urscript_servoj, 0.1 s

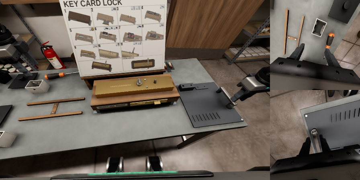R joints 66 87 -79 101 -94 76 8, 359 -469 69, 0 0 -100, -11 99 0, 32. L joints 87 63 -85 71 -92 92 110, 492 457 149, 0 0 -100, 98 20 0, 70. Torso joints 391. Base. Head -1 53. Camera 114 -2 467, 60 -1 -80, -2 -100 0
servoj([1.1435, 1.5232, -1.3866, 1.7622, -1.6346, 1.3324, 0.1370]) # right
rq_move(181) # right
servoj([1.5169, 1.0929, -1.4831, 1.2343, -1.6053, 1.6007, 1.9147]) # left
rq_move(92) # left
set_torso([0.391])
set_base([0.000, 0.000, 0.0000])
set_head([-0.0224, 0.9222])

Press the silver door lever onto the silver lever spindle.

servoj([1.1240, 1.5153, -1.3991, 1.7533, -1.6428, 1.3022, 0.1464]) # right
set_base([0.000, 0.000, 0.0004])
